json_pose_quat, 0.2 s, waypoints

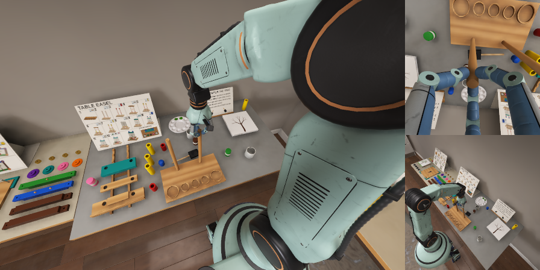R 396 91 1103, -1 -1 -100, 37 93 -1, 13, tips 0 -14 145, 12 6 145, -14 9 146. Base. Head -17 53. Camera 40 188 1562, 58 -18 -79, -30 -96 0
{"arm": {"position": [0.396, 0.091, 1.103], "rotation": [0.005, -0.189, -0.982, 0.004], "gripper": 0.013, "thumb": [0.000, -0.014, 0.145], "index": [0.012, 0.006, 0.145], "middle": [-0.014, 0.009, 0.146]}, "base": [0.000, 0.000, 0.000], "head": [-0.300, 0.918]}

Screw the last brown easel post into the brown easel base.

{"arm": {"position": [0.396, 0.091, 1.104], "rotation": [0.001, -0.426, -0.905, 0.002], "gripper": 0.000, "thumb": [0.000, -0.010, 0.143], "index": [0.006, 0.003, 0.141], "middle": [-0.005, 0.003, 0.141]}, "head": [-0.299, 0.918]}
